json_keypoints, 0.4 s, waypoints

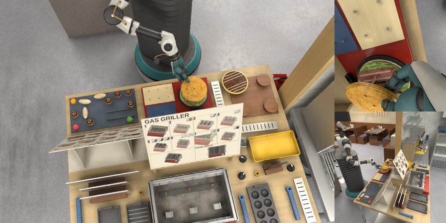R 416 -530 102, 91 -34 -22, -22 5 -97, 7, tips 15 36 124, 23 57 124, 7 57 125, -10 43 56, -22 42 51. Base. Camera 701 -1223 1538, -19 32 -93, 88 47 -2
{"arm": {"points": [306.1, -489.9, 128.5, 418.8, -531.0, 114.7, 413.0, -529.7, 88.8], "thumb": [14.7, 35.7, 123.5], "index": [23.3, 57.2, 124.2], "middle": [6.7, 57.4, 124.6], "ring": [-10.2, 42.7, 56.1], "little": [-21.9, 41.7, 50.8]}, "base": [0.0, 0.0, 0.000]}

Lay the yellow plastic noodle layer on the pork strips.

{"arm": {"points": [306.9, -488.4, 121.3, 418.5, -530.3, 103.9, 414.5, -528.0, 84.4], "thumb": [16.5, 58.6, 113.6], "index": [22.5, 49.3, 121.9], "middle": [5.9, 48.5, 120.9], "ring": [-10.4, 42.9, 56.0], "little": [-21.2, 41.0, 51.0]}, "base": [-0.2, 0.1, 0.000]}
